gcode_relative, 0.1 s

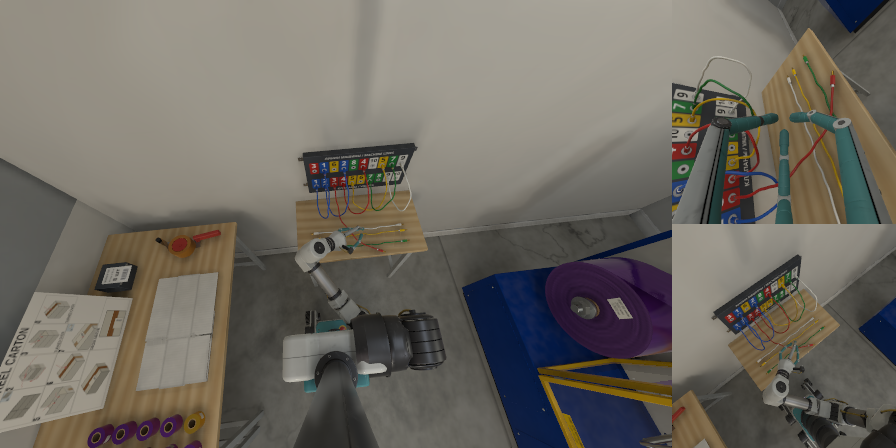R 475 -155 171, 46 -70 -54, -18 52 -83, 21, tips 0 -17 200, 15 8 200, -15 9 200. Base. Camera 42 -7 1137, 45 -4 -89, -9 -100 0

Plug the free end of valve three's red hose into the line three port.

G91 G1 X-1.1 Y-9.9 Z-11.3 A1.1 B1.1 C-5.6 S21.6
